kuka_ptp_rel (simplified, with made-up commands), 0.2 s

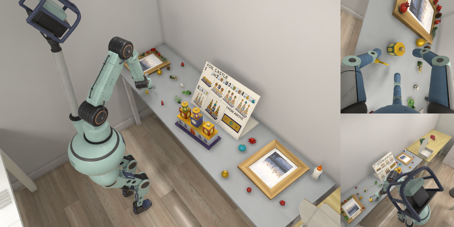R joints -20 38 124 -38 -34 65, 443 280 75, 41 56 -72, 91 -22 35, 78, tips 0 -47 146, 40 23 146, -40 24 146. Torso joints 272. Base. Camera -157 -1135 1474, 30 58 -75, 82 -56 -10

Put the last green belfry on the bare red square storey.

PTP_REL {A1 -0.07, A2 -0.03, A3 0.06, A4 0.12, A5 -0.01, A6 -0.06}
GRIP(74.7)
SET_thumb({thumb_x 0.0, thumb_y 3.8, thumb_z 0.1})
SET_index({index_x -2.7, index_y -1.6, index_z 0.0})
SET_middle({middle_x 2.7, middle_y -1.5, middle_z 0.0})
